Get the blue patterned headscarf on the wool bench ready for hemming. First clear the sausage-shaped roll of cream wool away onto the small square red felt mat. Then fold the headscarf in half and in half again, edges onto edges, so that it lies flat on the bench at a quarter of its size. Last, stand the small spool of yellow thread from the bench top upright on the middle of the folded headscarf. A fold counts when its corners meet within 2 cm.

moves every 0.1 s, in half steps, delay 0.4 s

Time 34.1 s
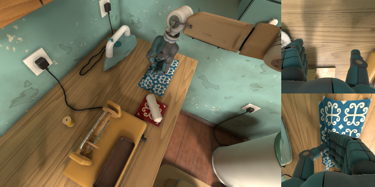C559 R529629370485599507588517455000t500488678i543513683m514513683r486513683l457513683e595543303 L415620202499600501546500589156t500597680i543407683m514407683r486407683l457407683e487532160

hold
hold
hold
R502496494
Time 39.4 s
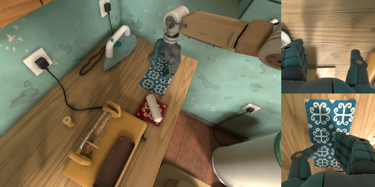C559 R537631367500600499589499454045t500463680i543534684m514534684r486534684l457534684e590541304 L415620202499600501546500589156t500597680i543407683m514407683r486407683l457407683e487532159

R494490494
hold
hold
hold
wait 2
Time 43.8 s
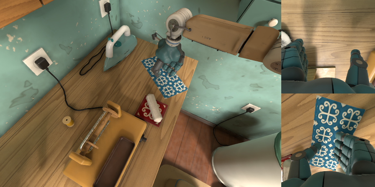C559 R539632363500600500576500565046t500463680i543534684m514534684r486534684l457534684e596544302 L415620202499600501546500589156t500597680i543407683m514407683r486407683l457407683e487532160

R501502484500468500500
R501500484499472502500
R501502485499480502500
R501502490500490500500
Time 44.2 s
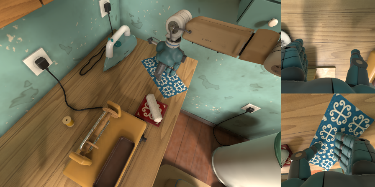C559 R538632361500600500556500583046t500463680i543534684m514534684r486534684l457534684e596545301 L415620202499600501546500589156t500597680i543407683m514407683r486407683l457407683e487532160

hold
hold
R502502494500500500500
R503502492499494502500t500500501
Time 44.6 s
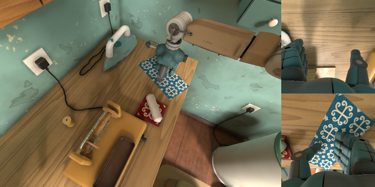C559 R538632359500600500539500592046t500463680i543534684m514534684r486534684l457534684e598547300 L415620202499600501546500589156t500597680i543407683m514407683r486407683l457407683e487532160

R503502492497486501500
R505502491498478499500
R503502491500472500500i500500499m500500499
R506502489500468500500r500500499
R506502489500466500500t500499500
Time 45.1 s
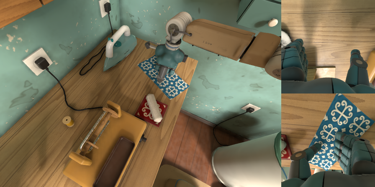C559 R538632359500600501538499593046t500463680i543534684m514534684r486534684l457534684e598547299 L415620202499600501546500589156t500597680i543407683m514407683r486407683l457407683e487532160

R506502489500466500500
R506504489500468500500i500501500m500501500r500501500
R508502490500474500500
R507502492500482500500
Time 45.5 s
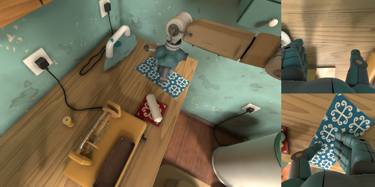C559 R538632358500600500517500599045t500463681i543534683m514534683r486534683l457534683e598547299 L415620202499600501546500589156t500597680i543407683m514407683r486407683l457407683e487532160

R505502493500490500500t500498500
hold
hold
R504496495t500496500i500503500m500503500r500503500l500503500
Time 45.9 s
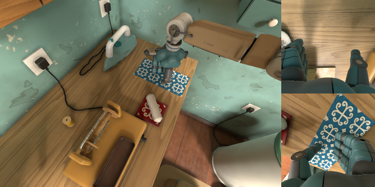C559 R538632357500600500495500600045t500463680i543534683m514534683r486534683l457534683e599548299 L415620202499600501546500589156t500597680i543407683m514407683r486407683l457407683e487532160

R504488495t500495501i500504501m500504501r500504501l500504501
R503478497500504500500t500496500i500503500
R504470495500508500500t500499500m500501500r500501500l500501500
R509468493499514502500
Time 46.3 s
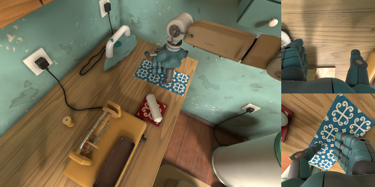C559 R539632357500600500488500599046t500462680i543534683m514534683r486534683l457534683e599548299 L415620202499600501546500589156t500597680i543407683m514407683r486407683l457407683e487532160

R515472493498524506500
R522484493495536507500
R525494490494546506500
R525498488493550508500
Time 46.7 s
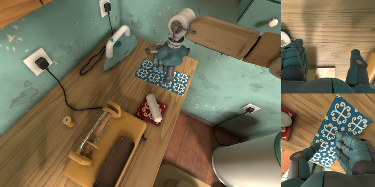C559 R539628357500600499492501600052t500459680i543537684m514537684r486537684l457537684e601547300 L415620202499600500546500589156t500597680i543407683m514407683r486407683l457407683e487532160

R527500488493552508500
R529500489495552509500
R528500486495552509500
R528500486495552509500
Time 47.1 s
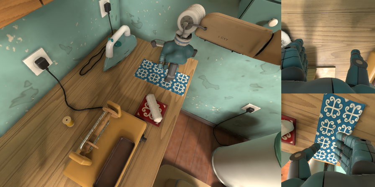C559 R543625355494600497521504598052t500459680i543537683m514537683r486537683l457537683e610547301 L415620202499600501546500589156t500597680i543407683m514407683r486407683l457407683e487532160

R527500488493552508500
R527502488493554508500
R528502486495554509500
R528502486495552509500
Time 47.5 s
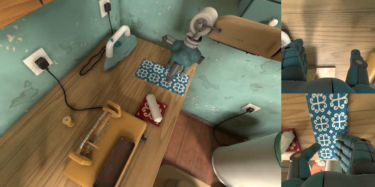C559 R549625353486599497557510581052t500459680i543537683m514537683r486537683l457537683e621546300 L415620202499600501546500589156t500597680i543407683m514407683r486407683l457407683e487532160

R529500489493552508500
R528500486493552508500
R528500486495552509500
R526502486495552509500
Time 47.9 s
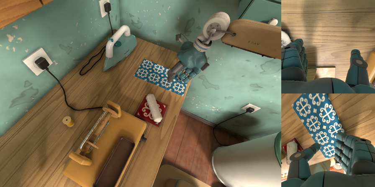C559 R554625351479598499584518552052t500459680i543537683m514537683r486537683l457537683e633545299 L415620202499600501546500589156t500597680i543407683m514407683r486407683l457407683e487531160

R526502486495552509500
R525502488495552509500
R527500488493552508500
R525500488494546506500
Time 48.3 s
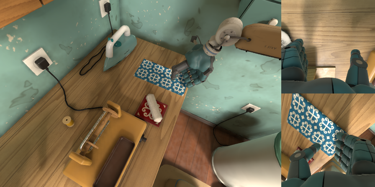C559 R560625349473596505595526514052t500459680i543537683m514537683r486537683l457537683e644543296 L415620202499600501546500589156t500597680i543407683m514407683r486407683l457407683e487531160

R521502488496538505500
R514502490499528504500
R509500493499518504500
R504498495499508502500
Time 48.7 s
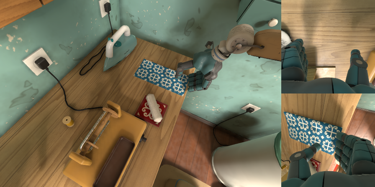C559 R565626347470595511591532475052t500459680i543537683m514537683r486537683l457537683e653541293 L415620202499600501546500589156t500597680i543407683m514407683r486407683l457407683e487531160

hold
hold
R503508497502500501500t500497500i500503500m500503500r500503500l500503500
R508518496503500503500
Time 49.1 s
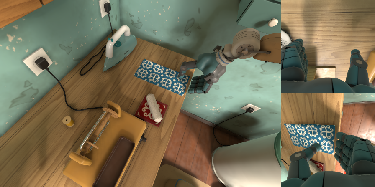C559 R568626346469594515584535458052t500459680i543537683m514537683r486537683l457537683e657540291 L415620202499600501546500589156t500597680i543407683m514407683r486407683l457407683e486531160

R510528495502500505500i500503500m500503500r500503500l500503500
R510534495504500508500
R508536494504500508500
R506532496
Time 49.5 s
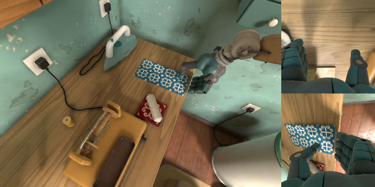C559 R568626346469594516584535458053t500459680i543538683m514538683r486538683l457538683e657540290 L415620202499600501546500589156t500597680i543407683m514407683r486407683l457407683e487531160

R501524496
R499514496502500501500
R501508496
R503504497
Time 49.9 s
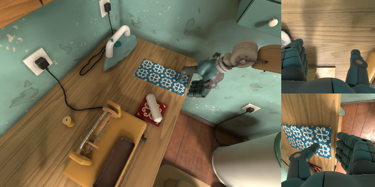C559 R570634346464592518582540459058t500457680i543540683m514540683r486540683l457540683e658543286 L415620202499600501546500589156t500597680i543407683m514407683r486407683l457407683e487531160

R503502497
R506502496
R508502494
R511502491
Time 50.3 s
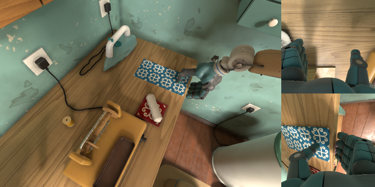C559 R570638346463591518582541459058t500457680i543540683m514540683r486540683l457540683e656546284 L415620202499600501546500589156t500597680i543407683m514407683r486407683l457407683e486531160

R514502490
R516502491
R517502489
R519504488t500502500
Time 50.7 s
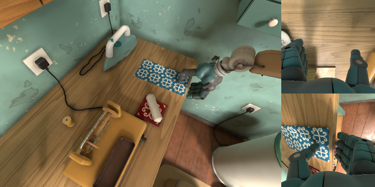C559 R571638345463591518582541459059t500455680i543540683m514540683r486540683l457540683e657546284 L415620202499600501546500589156t500597680i543407683m514407683r486407683l457407683e487531160

R518504489
R518502489
R514502490t500503500
R511502491
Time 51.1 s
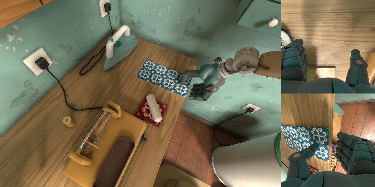C559 R574638344463591518582541459059t500455680i543540683m514540683r486540683l457540683e660545283 L415620202499600501546500589156t500597680i543407683m514407683r486407683l457407683e486531160

hold
R506504494t500503500
R504504495
hold
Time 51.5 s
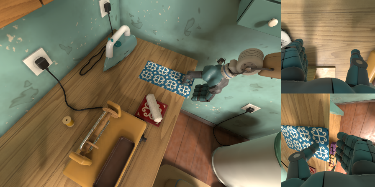C559 R576638342463591519582541459060t500455680i543540683m514540683r486540683l457540683e662543282 L415620202499600501546500589156t500597680i543407683m514407683r486407683l457407683e486531160

Rt500504499
hold
Rt500502500i500498500m500498500r500498500l500498500
R499500497t500504500
R496496501t500500501
R494496500500500500500t500501500
R494498500t500506499i500497500m500497500r500497500l500497500
